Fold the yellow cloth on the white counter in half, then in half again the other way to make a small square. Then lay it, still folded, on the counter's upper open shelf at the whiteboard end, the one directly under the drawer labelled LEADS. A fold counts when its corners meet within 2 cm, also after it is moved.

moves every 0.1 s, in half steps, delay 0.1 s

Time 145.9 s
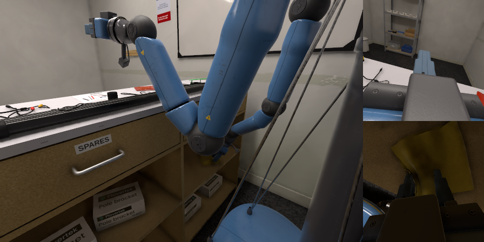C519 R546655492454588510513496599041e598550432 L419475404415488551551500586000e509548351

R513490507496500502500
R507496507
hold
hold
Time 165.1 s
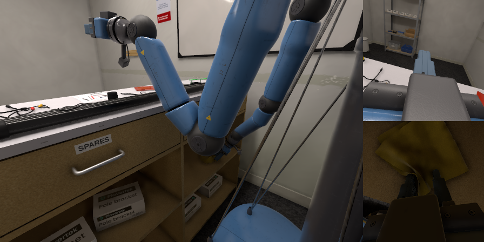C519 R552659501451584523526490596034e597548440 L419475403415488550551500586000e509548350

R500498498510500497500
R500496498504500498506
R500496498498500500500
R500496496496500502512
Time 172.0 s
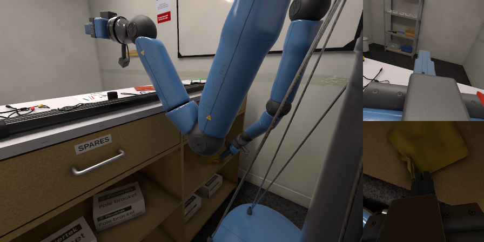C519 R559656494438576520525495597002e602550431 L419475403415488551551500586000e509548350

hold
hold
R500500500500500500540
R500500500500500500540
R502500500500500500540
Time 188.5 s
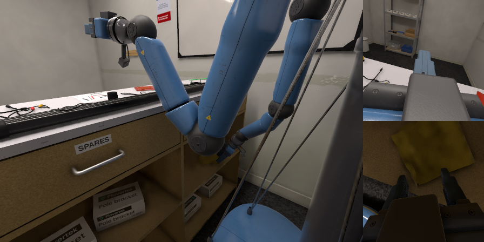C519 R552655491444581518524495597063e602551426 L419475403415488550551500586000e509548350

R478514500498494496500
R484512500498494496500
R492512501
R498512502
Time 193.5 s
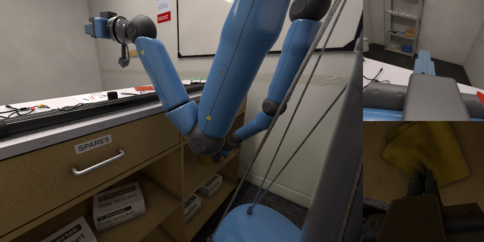C519 R548659497451582530524480595011e598550432 L419475403415488550551500586000e509548350

R502502504498500502508
R501502506494500501500
R503502506492500501513
R504504504492500501500
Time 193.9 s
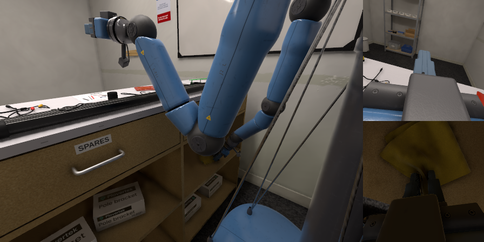C519 R549659498450582528524482595023e597550434 L419475403415488551551500586000e509548351

R502504504492500501505
R501502506
R502504504496500502500
hold
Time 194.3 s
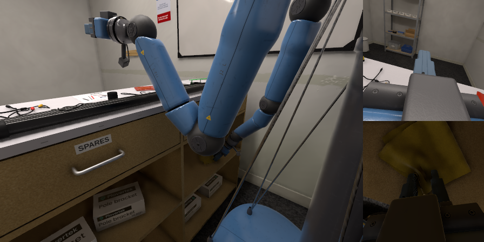C519 R549659499450583524524487596029e596549438 L419475403415488550551500586000e509548350

hold
hold
R500504500490502503500
R500504502481504506495
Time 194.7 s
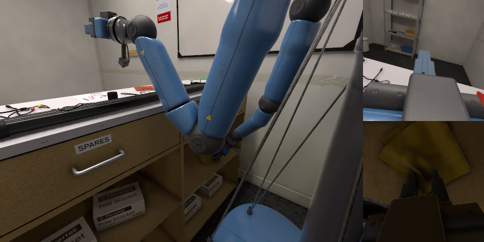C519 R549659500449583522524489596029e596549439 L419475403415488550551500586000e509548350

R500502502483504506500
R502502500490502503490
hold
R502504498498500500497
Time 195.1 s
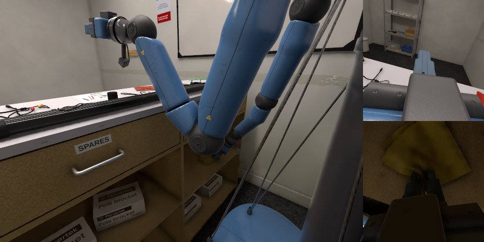C519 R549659501446583515527500596019e595546446 L419475403415488551551500586000e509548351

R502504500
R502504502
hold
R502504500
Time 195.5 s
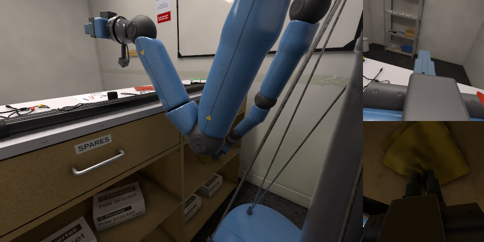C519 R549659501446583515527500596016e595546448 L419475403415488550551500586000e509548350

R502504500
hold
hold
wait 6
R500504498508500497500
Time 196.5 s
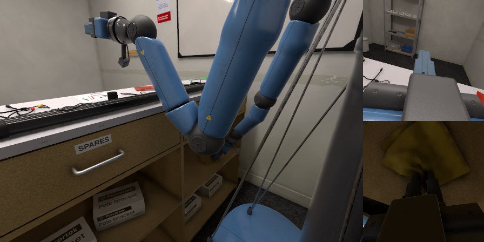C519 R549659501446583515527500596016e595545448 L419475403415488550551500586000e509548350

R500504498517500496500
R500504496517500496500
R500504496511500495505
R502504500
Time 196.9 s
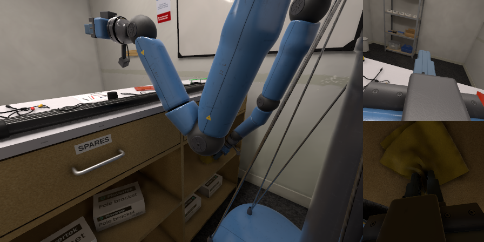C519 R549659501448582522526491596017e596548442 L419475403415488550551500586000e509548351

R502504502498500500510
R502504504496500502500
R504504504496500502515
R504504502496500500500
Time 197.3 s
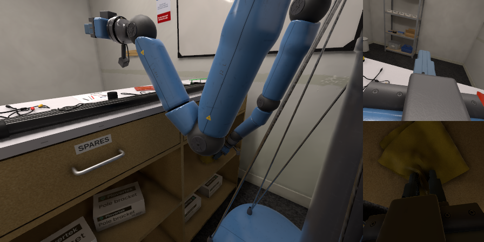C519 R549659502448582523526490596026e595547443 L419475403415488550551500586000e509548350

R502504502
R502504500498500500497
R502504500
R502504500500500498496
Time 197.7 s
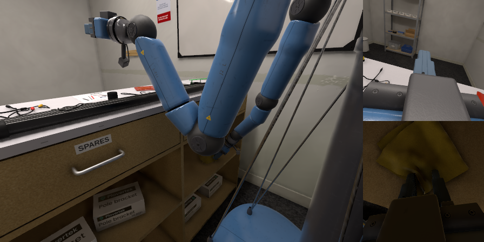C519 R550659503447582521526492596032e595546446 L419475403415488550551500586000e509548350

R502504500500500498509
R500504498500500498490
R500504498500500500503
hold
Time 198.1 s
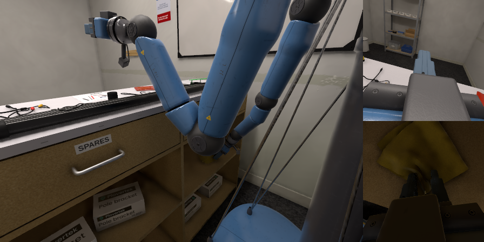C519 R550659503448583521526493596030e595546446 L419475403415488550551500586000e509548350

hold
R500504498
hold
hold
R500502496515500496500
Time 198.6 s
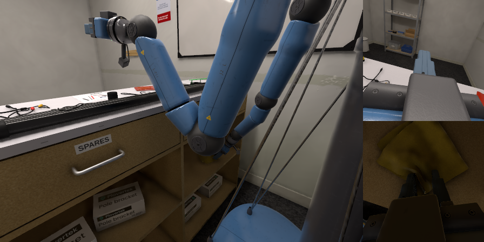C519 R550659503447582520526493596031e595546447 L419475403415488550551500586000e509548351

R500498496527500491500
R501498494531500489500
R499498494533500492500
R499496494533500492500
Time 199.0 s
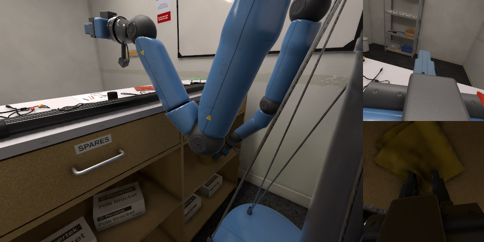C519 R550658503452580535525474593031e597549437 L419475403415488550551500586000e509548350

R499496494531500491500
R500500496521500494500
hold
hold
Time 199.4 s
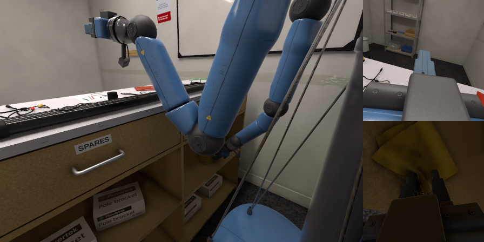C519 R549657502455574549524457587031e598550430 L419475403415488550551500586000e509548351

hold
R500500500492500501504
R500498500481500504506
R502496500473500507500
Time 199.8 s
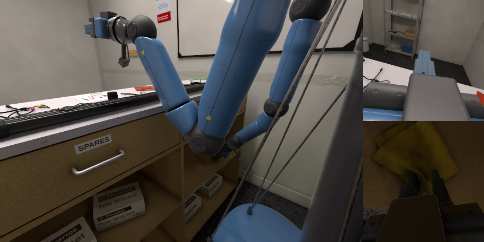C519 R549657502454576546524461589031e598550430 L419475403415488551551500586000e509548350

R502492500469500509507
R502494500469500509500
R502496498469500507500
R500496498469500507500
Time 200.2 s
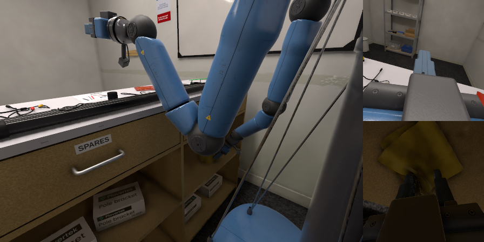C519 R550656502449581528526483595038e598550434 L419475403415488551551500586000e509548351

R500496498471500507500
R500496498483500504500
hold
hold
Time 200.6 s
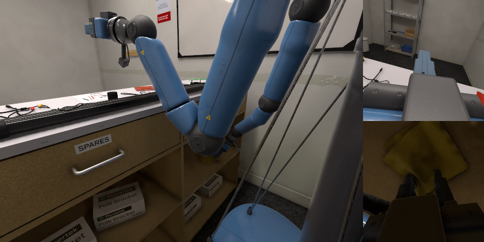C519 R550656502446583515526500597038e597548441 L419475403415488551551500586000e509548350

hold
R502488500500506502500
R502478498502514504500
R499484494502524504500
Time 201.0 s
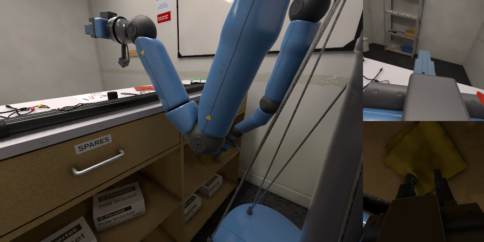C519 R550654502446582516529500596038e598549439 L419475403415488551551500586000e509548350

R495492493502532504500
R493498493502536504500
R493500493502536502500
R495500493502536502500
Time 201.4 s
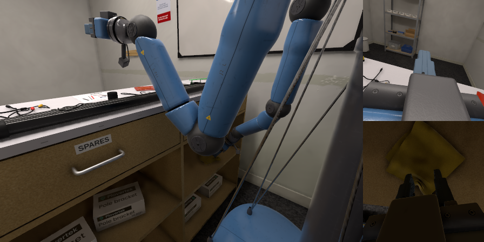C519 R549652500449581530551500586038e600551429 L419475403415488550551500586000e509548350

R495500493502534502500
R496498496502522502500
R498498500
hold
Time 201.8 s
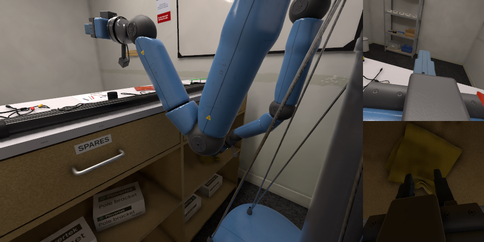C519 R548652499455580541567500574038e601551423 L419475403415488550551500586000e509548351

hold
hold
R500498500 L500498500
Re505510490 Le489506505
Re508520483 Le483512510
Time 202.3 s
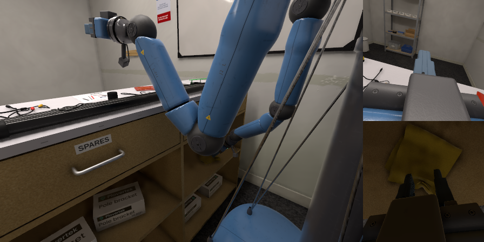C519 R548652499455580540567500574038e601551423 L419475403415488550551500586000e509548351

Re510528479 Le476516513
Re513530477 L500496500e472518517
Re513534475 Le468520519
R500498500e513538475 Le464522520
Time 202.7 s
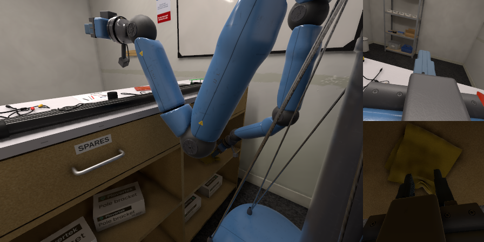C519 R548652499455580540567500574038e603557419 L419475403415488550551500586000e505551353

Re513540475 Le461522522
Re511540477 Le461520522
Re510540479 Le461518522
Re508538483 Le463516522
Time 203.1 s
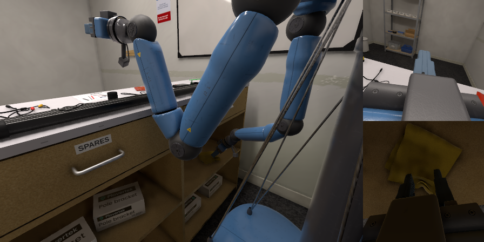C519 R548652499455580540567500574038e606565414 L419475403415488551551500586000e497556358

Re508534485 L500500500e466514518
Re505530489 Le472512517
Re505526490 Le476510513
R500502500e503520492 L500500498e481508510
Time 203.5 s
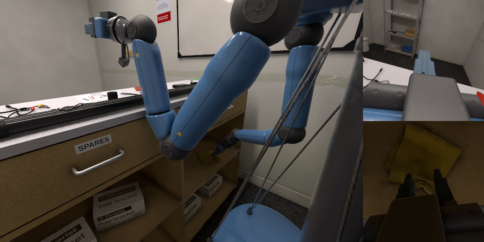C519 R548652499455580540567500574038e608573410 L419475403415488550551500586000e489559362

Re502514496 Le489506507
hold
hold
R488498501502488504503
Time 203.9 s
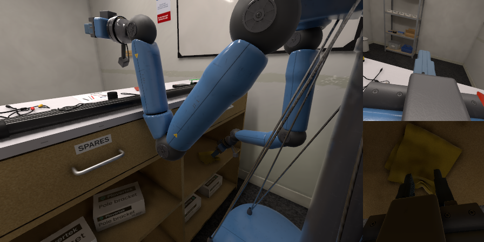C519 R548652499455580540567500574038e608576409 L419475403415488550551500586000e486560364

R476498501505474509505
R472498501507470509500
R472498499505470509508
R472496501505470509500
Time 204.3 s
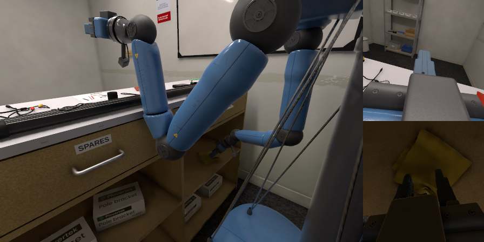C519 R543652499445576534553500585046e607576412 L419475403415488551551500586000e486560364

R472496501507470509500
R470498499505468509500
R468504498502468504503
R466506500500470502500
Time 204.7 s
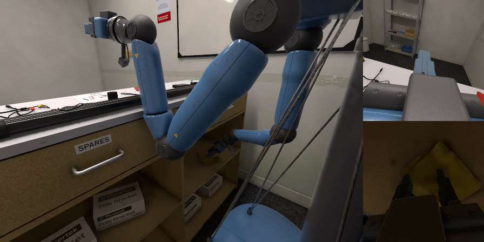C519 R537651499433571522532500595049e604576418 L419475403415488550551500586000e486560364

R464506498500470502500
R466506498500470504500
R470506499500472504500
R482502500500482502500
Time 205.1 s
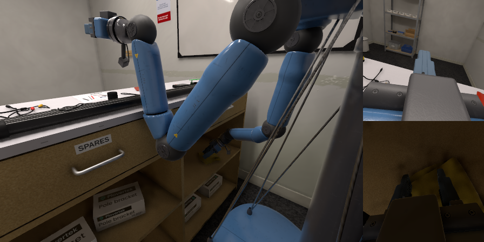C519 R529653499428569507509500600049e599575429 L419475403415488550551500586000e486560364

R494500501
L502500500
hold
R500500498502500498487
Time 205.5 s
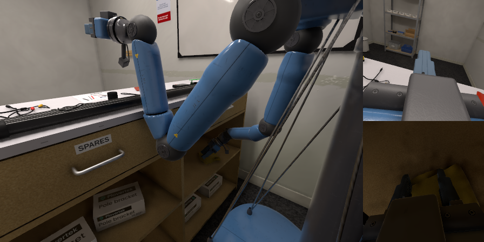C519 R527653499428569503504500600049e597575433 L419475403415488550551500586000e486560364

R492508495504494496500
R487516491506490497500
R491518493506490497500
R497520494506494497500
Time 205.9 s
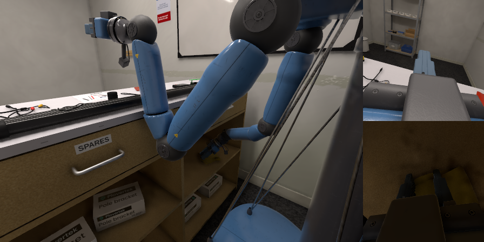C519 R526655498429570502499497600036e597574434 L419475403415488550551500586000e486560364

R500514498506498497500
R500508500504500498500
R500504500
R500504500502500500500
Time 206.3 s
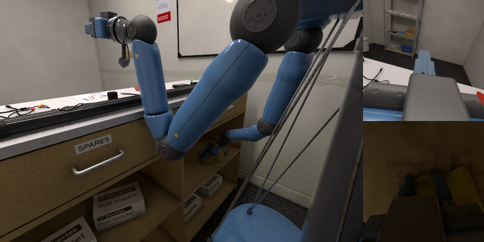C519 R525658498430572503497493600036e596574434 L419475403415488550551500586000e486560364

hold
hold
hold
R500504498498500500500
R500506498496500500505
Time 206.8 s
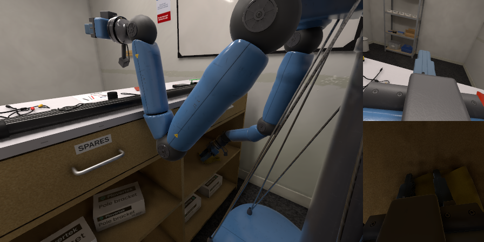C519 R525658498430571503497493600036e596574434 L419475403415488550551500586000e486560364

hold
hold
hold
R502504498498500498505
